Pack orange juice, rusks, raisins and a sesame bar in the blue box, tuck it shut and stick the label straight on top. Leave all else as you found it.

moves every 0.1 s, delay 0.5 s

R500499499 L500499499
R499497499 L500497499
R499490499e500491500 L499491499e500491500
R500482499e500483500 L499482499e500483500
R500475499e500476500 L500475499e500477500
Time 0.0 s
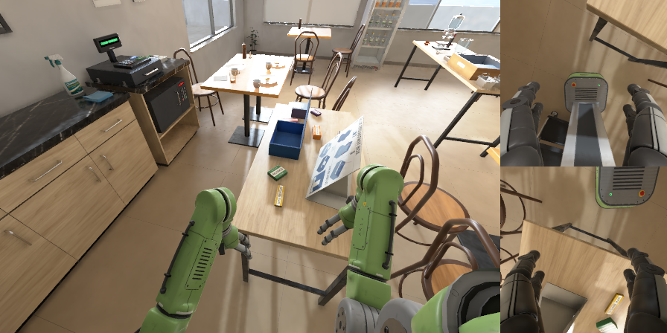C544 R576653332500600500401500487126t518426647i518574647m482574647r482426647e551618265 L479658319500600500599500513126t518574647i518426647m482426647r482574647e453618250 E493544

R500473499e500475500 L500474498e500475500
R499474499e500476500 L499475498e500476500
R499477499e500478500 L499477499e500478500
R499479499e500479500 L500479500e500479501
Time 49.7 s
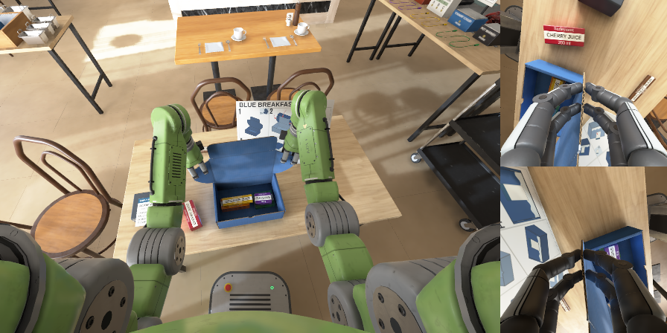C557 R534655361494600502473500404000t518493646i518505645m482508646r482495645e545616286 L453655347505600504442500581000t519506647i518493645m482491646r482505645e450617271 E500557

R492499491499525500500e497500494 L510499494500476500500
R491499492500525500500e497499493 L511499495500475500500
R491499493500524500500e497500494 L511499496500475499500e503502499
R490499493500524500500e497501497 L512499497500476499500e503500499
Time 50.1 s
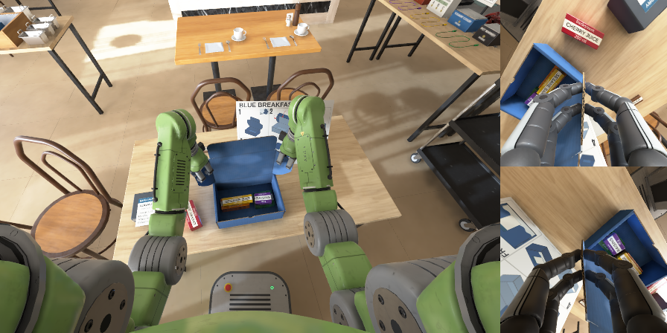C557 R532655357495600505441501420000t519493646i518505645m482507646r482495645e544619282 L456655344503600506417499556000t519506647i518493645m482493646r482505645e451619267 E500557

R490498494501524501500e497502496 L512499497501476500500e503498498
R490500493502524501500e498501498 L512500496503476500500e503504495
R491501490505523502500 L512502493505477500500
R493504484511520503500 L512505488511481500500
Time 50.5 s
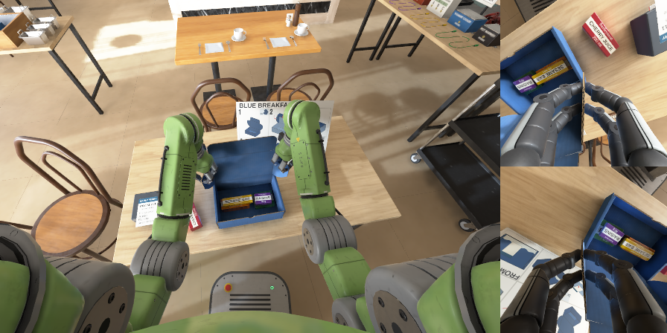C557 R530656354496600506418500442000t519493646i518505645m482507646r482494645e543620280 L459656342501600507404499527000t519506647i518493645m482493646r482506645e451620266 E500557

R496508479516515504500 L511509482517485501500
R500513475520508505500 L509514476521491502500
R502517474522503505500 L506517474523497503500
R503520475524500505500 L505521475524500503500i500529483m500528483r500472483
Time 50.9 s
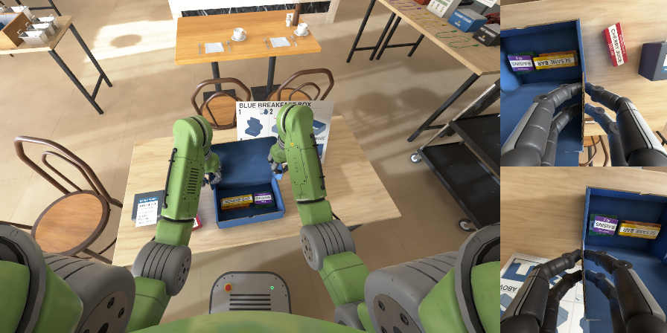C557 R526656351498599510402500479000t519493646i518505645m482507646r482494645e542622275 L464656340498599510401499487000t519506646i518493645m482493646r482506645e453622263 E500557

R503522477525500504500 L504523477525501504500
R503524479525500504500 L504525479525501504500
R502525481524499504500 L503526482525501504500
R502527484525499504500 L503528484525501504500
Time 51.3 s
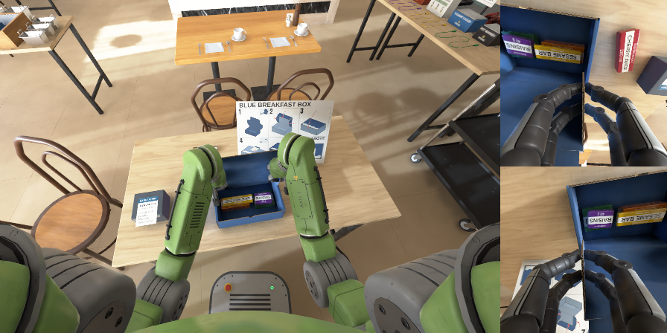C557 R525660345496594533400498493000t519493646i518505645m482506646r482494645e545633261 L467660334492594533404502473000t519506646i518493645m482493646r482506645e451631251 E500557

R502528486525499504500 L502529486524501504500
R502525489522499503500 L502527489521502504500
R501520492516498502500 L501521493516503504500
R501506498506497498500 L499508498504504503500
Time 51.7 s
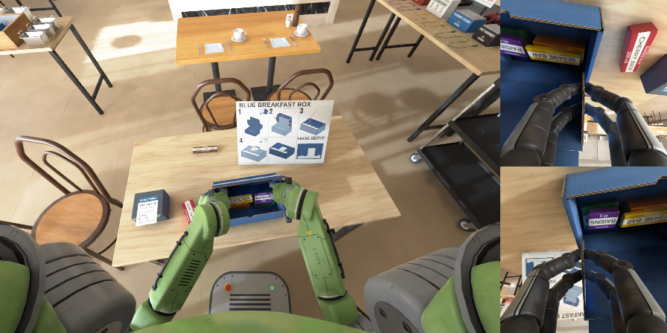C557 R526670336490574567401494492000t519493646i518506645m482506646r482494645e556639223 L468669326486573566404505474000t519506646i518493645m482493646r482506645e432636223 E500557

R502493503495496494500 L498495502493504504500
R502484506488495491500 L496486505486505504500
R501481508485494491500 L496483507483505503500
R500482508486495493500 L497483508484505502500
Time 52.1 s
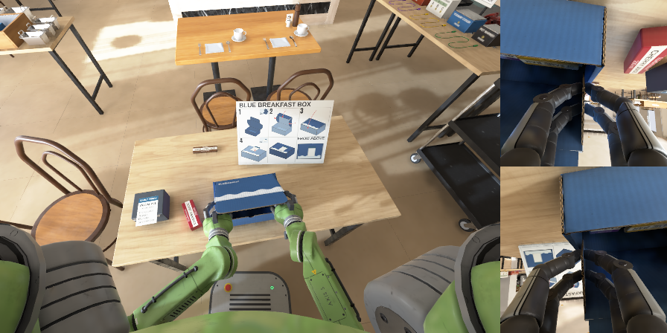C557 R527679332486550585401492489000t519493646i518506645m482506646r482494645e564635208 L469679322484550585403507478000t519506646i518493645m482493646r482506645e418635224 E500557

R500486508488496495500t500516491i500479489m500477487r500522488 L498486507487504502500t500482491i500523488m500522488r500479488
R500492505493498497500t500506498i500492497m500492497r500508497 L499492504493502501500t500494498i500508497m500508497r500492497
Rt500499500i500499500m500501500r500501500 Lt500501500i500501500m500499500r500499500
R500499500499500499500t500498500i500500499m500501500r500499500 Lt500502500i500499500r500501500
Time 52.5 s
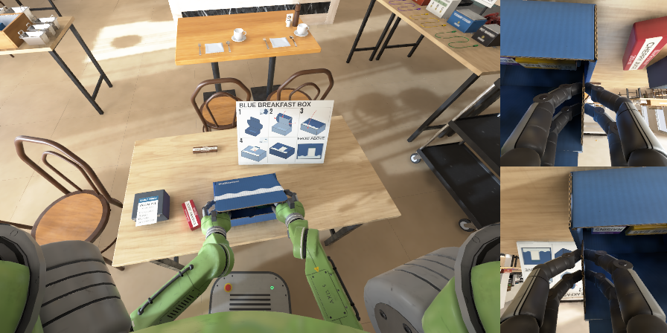C557 R528675334487562577402501483000t519493646i518506645m482506646r482494645e560636212 L468674323487562577401500483000t519506646i518493645m482493646r482506645e423634219 E500557

Rt500498499i500501499m500502499r500499499 Lt500502499i500499499m500498499r500501499
Rt500498499i500501499m500502499r500499499 Lt500502499i500499499m500498499r500502499
Rt500494500i500506499m500507499r500495499 Lt500506500i500495500m500494500r500505500
Rt500488501i500514500m500512501r500487500 Lt500512500i500488500m500489500r500512500
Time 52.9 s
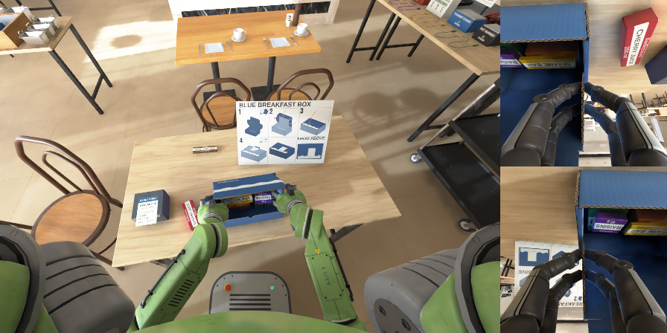C557 R528671335487570570402503479000t519493646i518507646m482507646r482492646e557638218 L467671324488571570401497487000t519506647i518492646m482493646r482507646e429635219 E500557

Rt500484501i500518501m500517501r500483501 Lt500516500i500482500m500484501r500516501
Rm500514501r500485501 Lt500514500i500485500m500486501r500515501
Rt500493500 Li500492501
Rr500496500 Lt500504500m500496500
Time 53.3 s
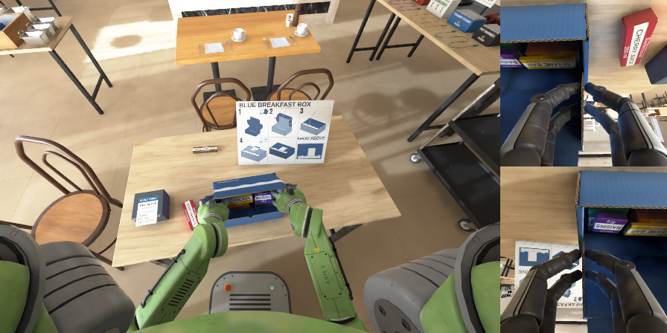C557 R528671335488571570402503479004t519489645i518510646m482510646r482490646e557638219 L467671324488570570401497487005t519510646i518489646m482489646r482509645e429635219 E500557

Rr500499500
Ri500501500
Lr500501500
hold
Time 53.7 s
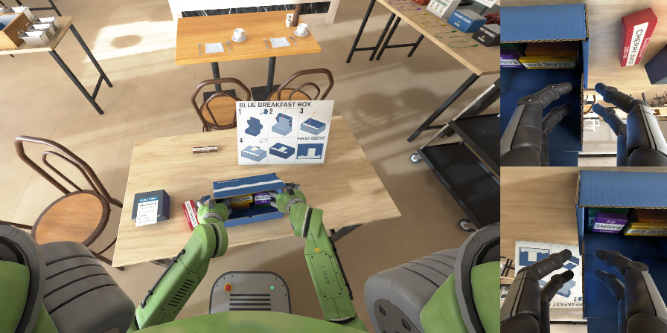C557 R528671335488571570402503479037t519473646i518526646m482526647r482473647e557638219 L467671324488570570401496487038t519526646i518472646m482473647r482525647e429635219 E500557

hold
hold
hold
hold
R500499499
L500499500
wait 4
R501499498 L501499498
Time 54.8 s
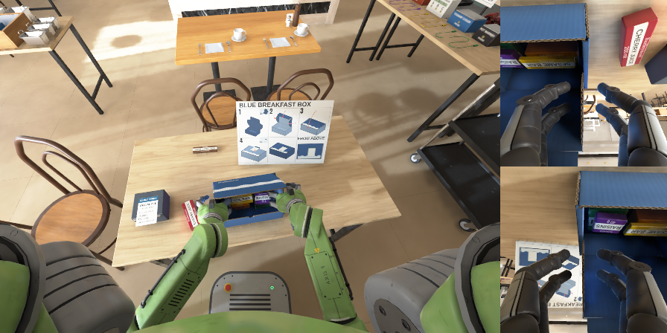C557 R528671335488571570402503479039t519472646i518528646m482528647r482472647e557638218 L467671324488570570401496487040t519528646i518472647m482472646r482528647e429635219 E500557

R502493492 L502493492
R503487486t500502500i500497500m500497500r500503500 L502486485
R501483482500499499500t500504500i500495500m500495500r500505500 L502482481
R499483479500497496500t500504500m500495500 L500482480498500501500
R492482475500492489500t500504500i500495500m500495500r500505500 L487486483492499506500
R486479472500487482500i500496499m500496499r500504499 L474490486486500511500t500498500i500504500m500503500r500497500e512498494
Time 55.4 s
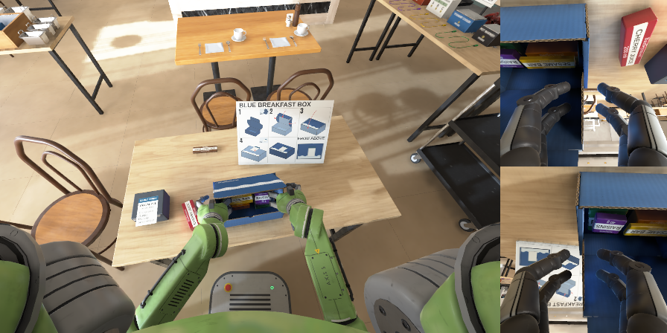C557 R529670334488571569402503479039t519472646i518528646m482528647r482472647e557637217 L467670323488571570401496487040t519528646i518472647m482472646r482528647e428634219 E500557

R485476472499483477500t500509497i500486495m500486495r500514495e533496516 L471495491485507515500t500495500i500506500m500505500r500495500e519500491
R488473473498481475500t500502500i500497499m500496499r500503499 L475499497486516518500r500495500e520504491
R490472475497480475500t500508498i500488497m500488497r500512497 L482501502489523519500t500495500i500506500m500505500r500495500
R490471478496480475500t500497502i500507503m500507503r500494503 L488502504492526518500t500496500i500506500m500505500r500495500
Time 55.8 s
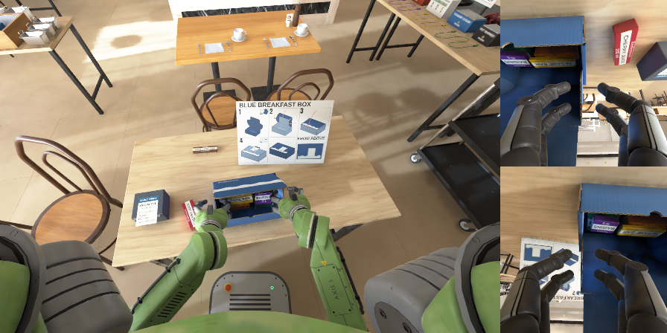C557 R528662325489572569404511474030t519477646i518523646m482523647r482477646e563634212 L466663315486573567401493487040t519528646i518472647m482472646r482528647e423631219 E500557

R488473483496479476500e499499531 L491503506493527517500t500496500i500506500m500505500r500495500
R485474488497477477500e490502530 L492503508493528516500t500496500i500506500m500505500r500495500e515502495
R480477496498475479500e482502526 L494503513493529515500t500496500i500506500m500505500r500495500e521508502
R475480504499474481500t500499500i500501500 L495504519493530514500t500496500i500506500m500505500r500495500
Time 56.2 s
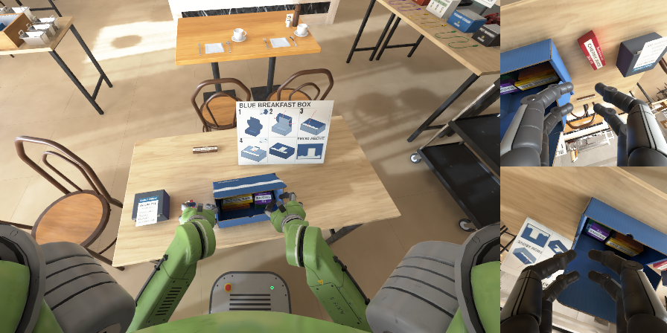C557 R523652313497575566423540450016t519482645i518515644m482514644r482485644e575631220 L455662313479581556406468511029t519523646i518478647m482477646r482523647e430632214 E500557

R470482512500472484500 L496505526491530513500t500496500i500506499m500505500r500495500
R467485517501472487500 L496506532491530511500t500496500i500506499m500505500r500495500
R470488518501475489500 L498507539490531510500t500496500i500506500m500505500r500495500
R475490515501480492500 L499508544489531509500t500496500i500505500m500505500r500495500
